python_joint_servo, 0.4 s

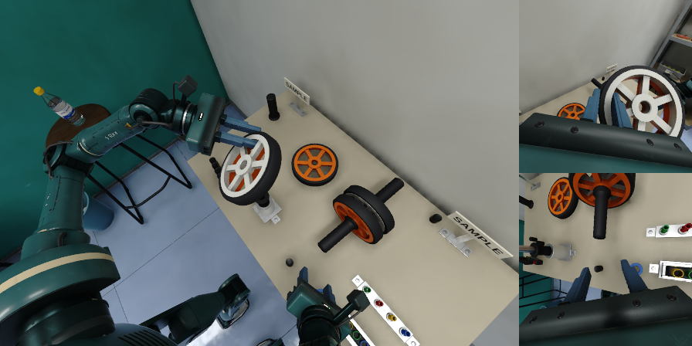R joints 51 33 -58 127 -129 85 64, 409 -32 135, 36 41 -84, 27 -91 -32, 54. L joints 35 76 -17 118 -72 44 -23, 483 242 340, 62 -71 -34, -76 -64 -5, 20. Torso joints 379. Base. Camera 379 -30 748, 14 43 -89, 79 -59 -16
right.servo_j([0.888, 0.584, -1.010, 2.217, -2.249, 1.489, 1.125])
right.gripper.move(0.054)
left.servo_j([0.619, 1.328, -0.303, 2.062, -1.251, 0.775, -0.393])
left.gripper.move(0.020)
torso.move(0.379)
base.move(0.000, 0.000, 0.000)

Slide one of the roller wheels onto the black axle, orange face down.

right.servo_j([0.849, 0.617, -1.205, 2.288, -2.524, 1.600, 1.123])
left.servo_j([0.758, 1.395, -0.373, 2.088, -1.353, 1.039, -0.159])
left.gripper.move(0.000)
